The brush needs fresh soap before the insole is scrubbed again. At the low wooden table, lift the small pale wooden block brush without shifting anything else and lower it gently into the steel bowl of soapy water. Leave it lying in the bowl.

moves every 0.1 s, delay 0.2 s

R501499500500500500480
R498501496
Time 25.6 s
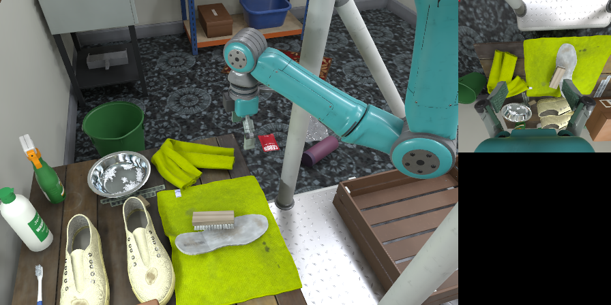C545 R506645417500600500527500404096

R495503490500501500500
R490507481500503500500
R485511472500506500500
R482516467499508501500
R481521466499509501500
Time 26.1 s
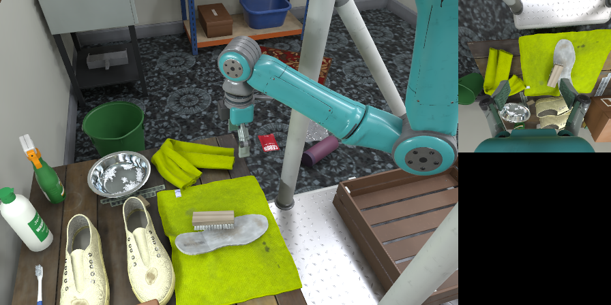C545 R502649408501600501522501403076

R481526467499509501500
R483531470499509501500
R486534475499508501500
R489534480499506501500
R493529486499504501500
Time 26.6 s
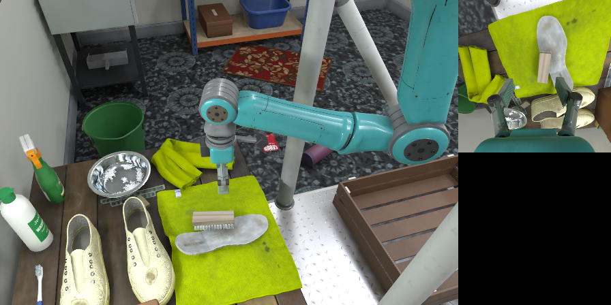C545 R493663392501600501507501400076

R496520492
R498511496
hold
hold
hold
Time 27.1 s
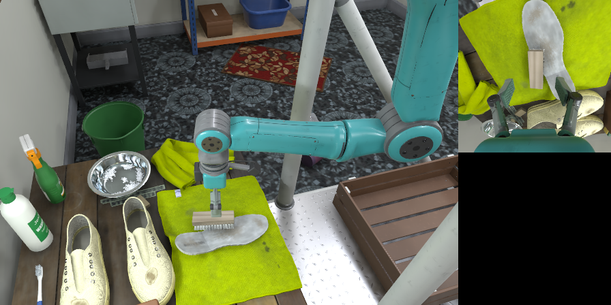C545 R490675386500600500503500400076

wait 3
R501498501
hold
hold
R500500500
R497506500499500499500
R495513500498500498500
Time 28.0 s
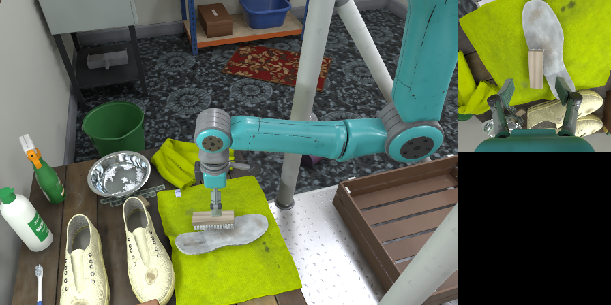C545 R490675387500600500503500400076

R495521500496500496500
R495526500495501495500
R497525499496501496500
R500521499498500498500
R502516499
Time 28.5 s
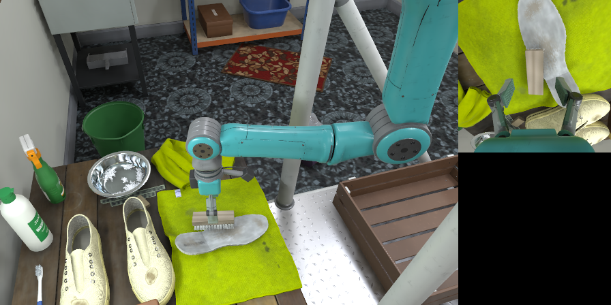C545 R487686386507600494502494400076

R501510499
R501505500
hold
hold
R501498500500500500460
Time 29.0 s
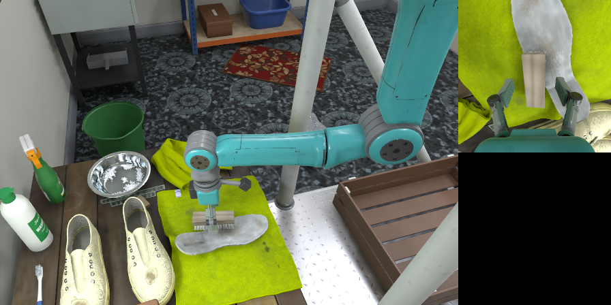C545 R487692386508599493502493400076

R501499500500500500460
R500499500500500500460
hold
hold
R501499500500500501460
R501499500500500501460
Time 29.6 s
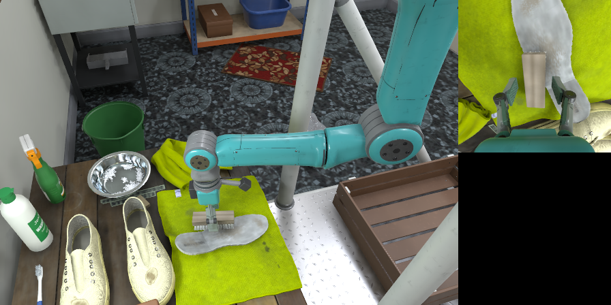C545 R487692386508599493502493400055

R501499500500500500490
R500499500500500500490
R500499500500500500490
hold
hold
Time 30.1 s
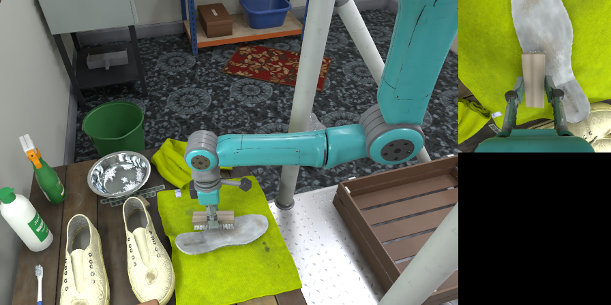C545 R487692386508599493502493400037

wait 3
R501492501
R500484501
R500475500501500502500
R498467501503500503500
R493465504504500504500
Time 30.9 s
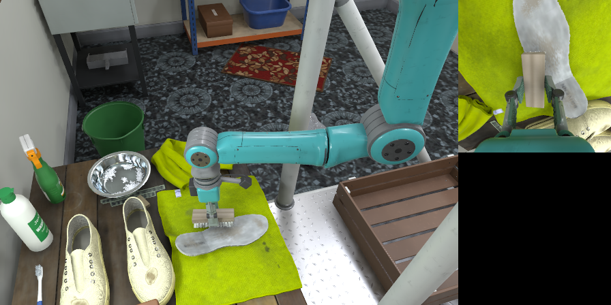C545 R487688386507600493502493400037

R488469507504500504500
R488477507503500503500
R491485506
R496493503
hold
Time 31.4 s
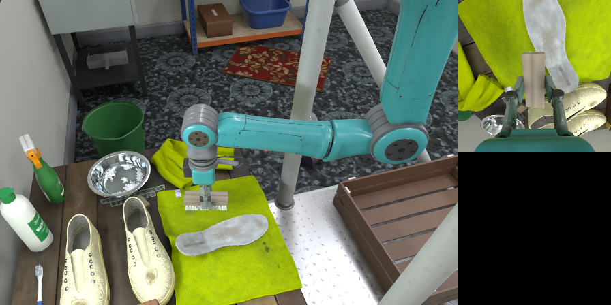C545 R483673388500600499502499400037

hold
R494495504
R485491508
R474488514
R465489519
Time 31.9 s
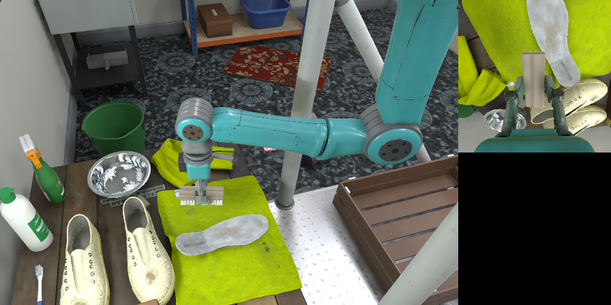C545 R478669391500600499502499400037

R459491522
R457494523501500501500
R456496524
R455498524
R455498524
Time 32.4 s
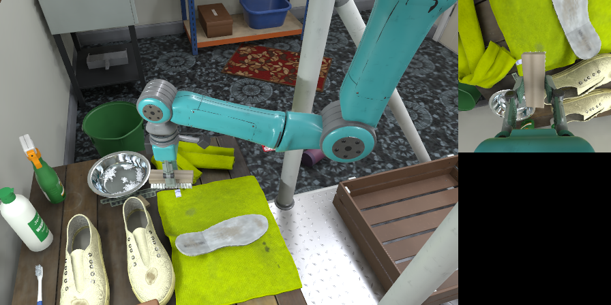C545 R455666403500600500502500400037

R456498523
R456501523
R456505523
R460510521
R466514518
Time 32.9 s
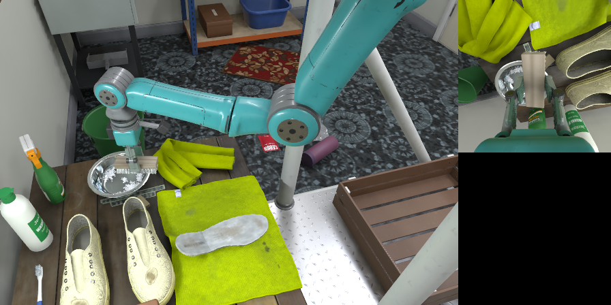C545 R430667416501600500502500400037

R476513513
R486510507
R494506503
hold
hold
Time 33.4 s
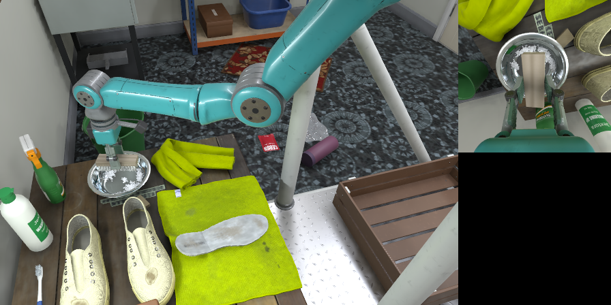C545 R418674422500600500502500400037

hold
hold
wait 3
R498504499
R496510500
R495516501
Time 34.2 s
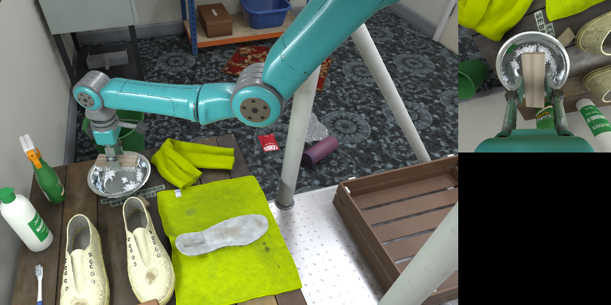C545 R418674422500600500502500400037

R495521501
R496521501
R498520500
R500516500
R501511500
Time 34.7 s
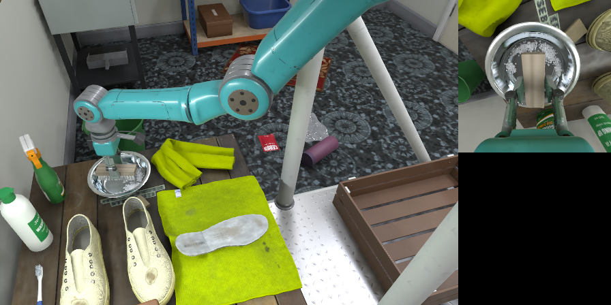C545 R415687422500600500502500400037

R501509500
R500508500
R501507500
R501507500
hold
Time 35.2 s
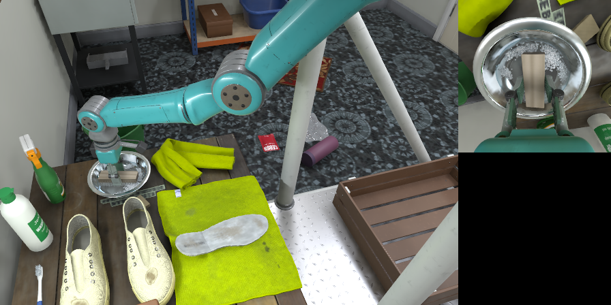C545 R415693422500600500502500400037

hold
R502505500501500500526
hold
hold
hold
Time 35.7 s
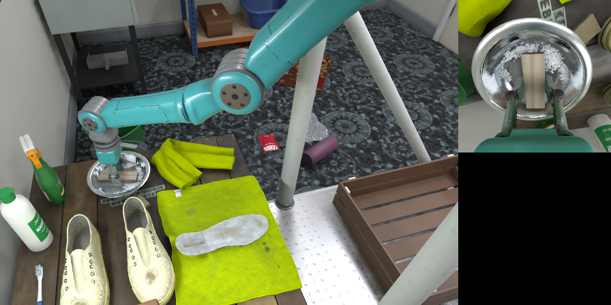C545 R415693422500600500502500400036

hold
hold
R501497500
R500492500
R500486500500500500534
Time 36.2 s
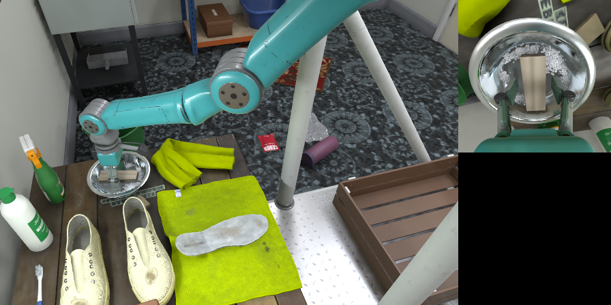C545 R415694422500600500502500400062

R501477500
R501469500
R500464500
R500461500
R501462500
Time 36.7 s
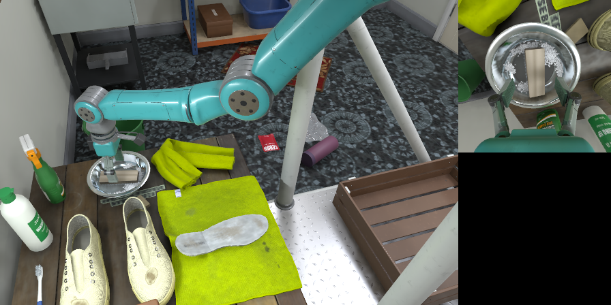C545 R415681422499600500502500400091

R501466500
R500474500
R500482500
R501491500
hold
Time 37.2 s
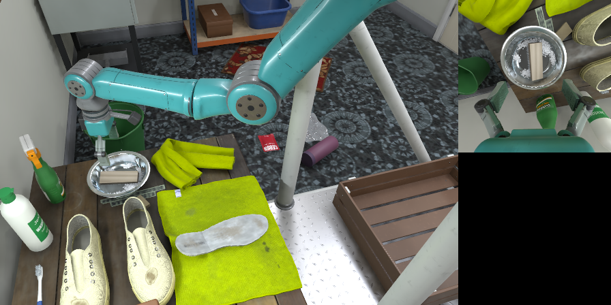C545 R415666422500600500502500400096

R501499500
hold
hold
hold
hold
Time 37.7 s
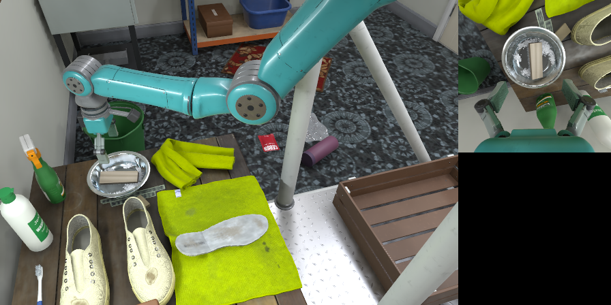C545 R415664422500600500502500400096

hold
hold
hold
hold
hold
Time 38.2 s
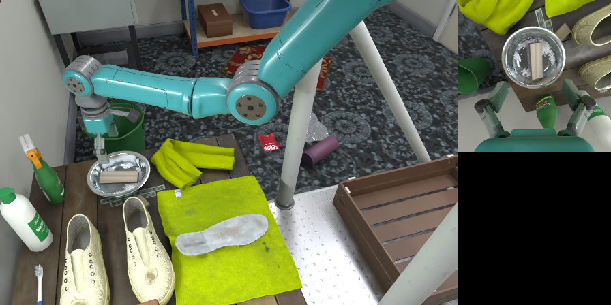C545 R415664422500600500502500400096

hold
hold
hold
hold
hold
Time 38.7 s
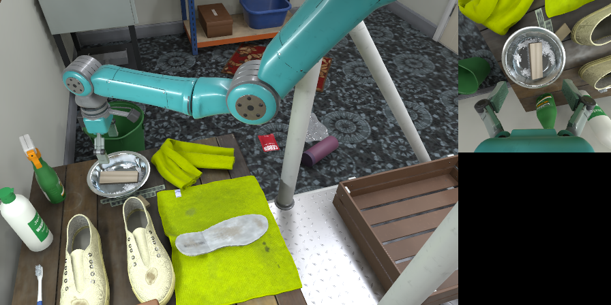C545 R415664422500600500502500400096

done
